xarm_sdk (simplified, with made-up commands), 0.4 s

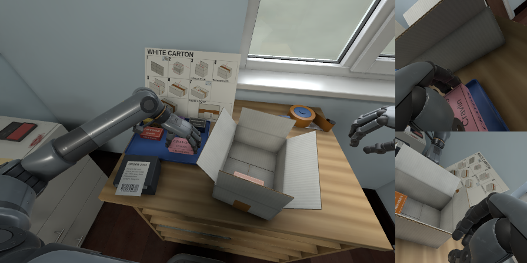R 434 -343 242, 11 15 -98, 54 82 18, 14, tips 17 32 123, 25 61 125, 6 62 124, -14 62 121. L 487 128 61, -1 -3 -100, 1 100 -3, 92, tips 17 12 122, 28 -97 125, 6 -96 125, -17 -97 121. Base. Camera 128 13 560, 66 11 -74, 16 -99 0
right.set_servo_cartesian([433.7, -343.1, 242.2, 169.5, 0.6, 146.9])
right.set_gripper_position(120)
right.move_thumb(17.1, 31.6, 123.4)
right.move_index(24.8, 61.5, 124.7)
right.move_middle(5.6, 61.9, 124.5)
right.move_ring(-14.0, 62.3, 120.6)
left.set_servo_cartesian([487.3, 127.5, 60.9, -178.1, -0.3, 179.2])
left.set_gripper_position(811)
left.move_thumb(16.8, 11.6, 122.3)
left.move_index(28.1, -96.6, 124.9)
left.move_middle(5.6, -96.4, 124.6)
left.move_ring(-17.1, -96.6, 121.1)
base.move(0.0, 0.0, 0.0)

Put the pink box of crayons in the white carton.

right.set_servo_cartesian([433.6, -343.3, 242.1, 169.5, 0.6, 146.9])
right.move_thumb(16.5, 31.0, 124.0)
right.move_index(25.0, 61.4, 124.7)
right.move_middle(5.6, 61.9, 125.1)
right.move_ring(-14.2, 62.3, 120.7)
left.set_servo_cartesian([485.8, 118.8, 170.2, -178.0, -0.8, 178.7])
left.set_gripper_position(676)
left.move_thumb(17.7, -18.5, 127.1)
left.move_index(27.0, -82.8, 126.4)
left.move_middle(5.6, -83.4, 124.7)
left.move_ring(-17.0, -90.8, 121.7)
